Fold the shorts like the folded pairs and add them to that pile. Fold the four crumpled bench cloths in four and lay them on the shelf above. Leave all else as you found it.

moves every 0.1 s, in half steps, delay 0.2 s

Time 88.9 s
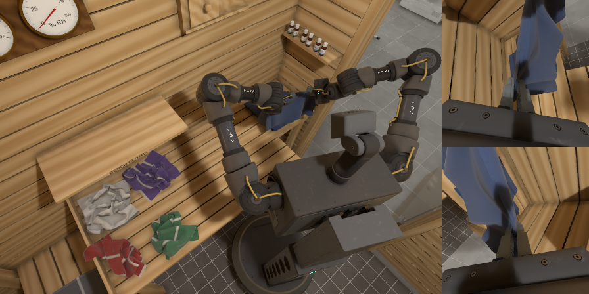C558 R611722475480571567484430569008e681646433 L566722461521565573519570431007e494652405

R477500547522500504500e479520517 L482502536521492507500
R477500547521500505500e481524516 L480502537521490507500
R478502549521500505500e487528518 L482500536521490507500
R478502549521500505500e487532518 L482502536520492508500
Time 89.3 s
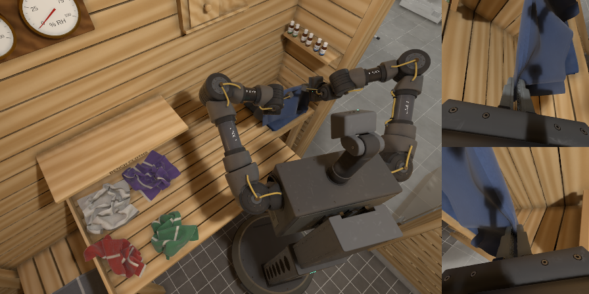C558 R607722485478560577486420559008e677651437 L562722468513556582519580443007e497655407

R480502548521502505500 L485502537520492508500
R480502548521500505500 L483502538520492508500
R478500549522500504500 L485502537520492508500
R480500548521500505500 L482502536520492508500
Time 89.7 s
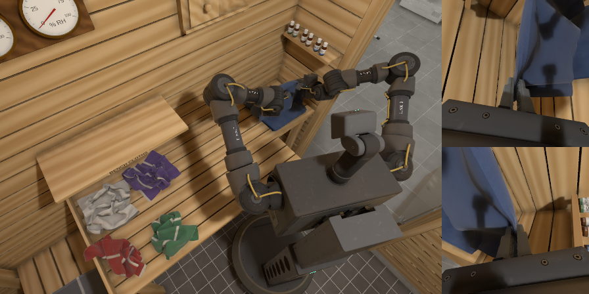C558 R602723495476549584490413547008e674657441 L559723476506545589518588455007e501658410

R480502546521500505500 L484500535521492507500
R481502547521500505500 L484502535520492508500e525518514
R481502547521500505500 L487502536519492506500e524516512
R481502547518500504500 L487502536517494507500
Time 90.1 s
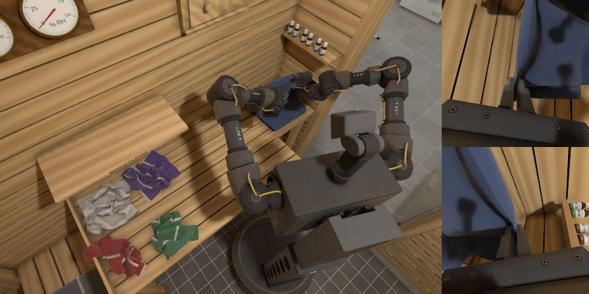C558 R598723505475536590492407535008e673665444 L556723483499532595515594468007e504662413

R481504547518500504500 L487504536514496506500
R481502547515500504500 L487504536514498506500
R481504547515500504500e476510505 L488506535513500507500
R483504547513500504500e479522508 L490506534513502507500
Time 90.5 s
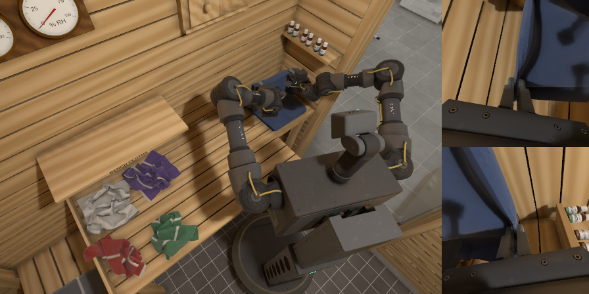C558 R595724515475524594495403523008e671670446 L553724491494522597512597479007e508665414

R486506547513500503500e475522508 L493504535513500507500
R486504547513498503500e468516507 L493506535512500505500
R484504548514498502500e466522508 L494506537510500506500
R486506547513500504500e469534509 L491506536511500508500
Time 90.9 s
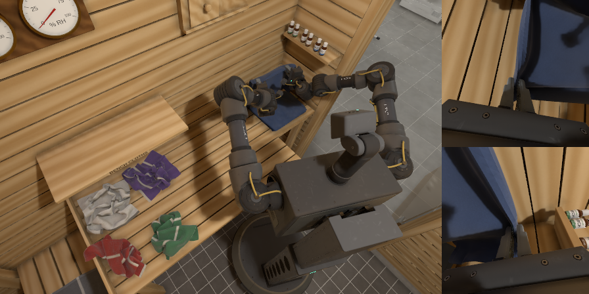C558 R592726524475515596497401515008e666673447 L551726498493513599507599487007e511665415

R486506547513500504500e468536507 L494506537513500507500e526512507
R489506546513500503500 L496506533512502505500e515520508
R492502529 L497502521
R495500512504500500500
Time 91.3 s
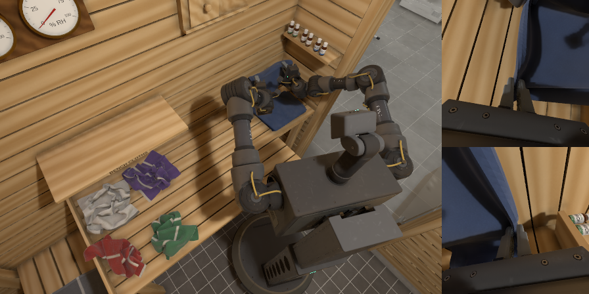C558 R589727534474506596499400506008e660679449 L550727506493505600503600495007e518666417

L499498498501500502500
L500498496
hold
hold
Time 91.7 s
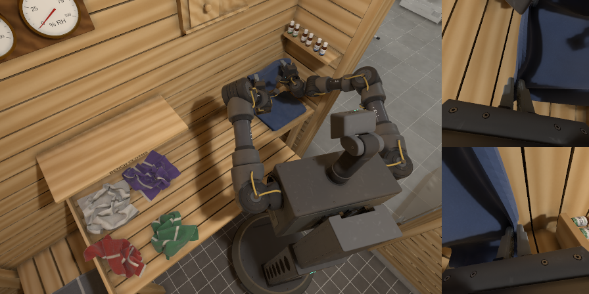C558 R588727537474504596499400504008e656681450 L550727508493503600502600497007e518668417

hold
hold
hold
R502498499
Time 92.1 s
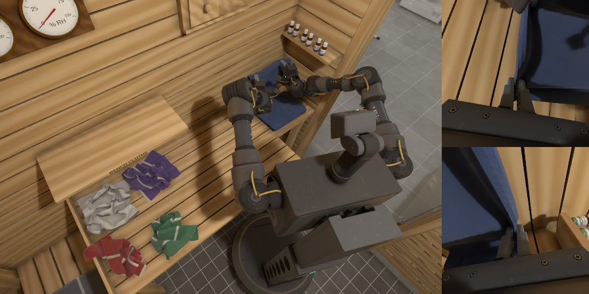C558 R588728537474504596499400504008e656681450 L550728508493503600502600497007e518668417

hold
hold
hold
hold
